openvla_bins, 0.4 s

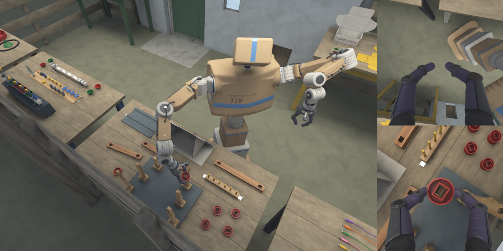R -21 297 1257, 45 57 68, -6 78 -62, 50, tips 0 -32 146, 0 34 146. L 647 -10 1240, 8 63 78, -91 -27 31, 20, tips 0 19 146, 0 -18 147. Base. Camera 2200, -4 -61 -79

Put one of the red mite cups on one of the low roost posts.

128 133 134 128 128 128 71 128 128 128 128 128 128 128 128 128 128 128 128 42 128 128 128 128 128 128 128 128 128
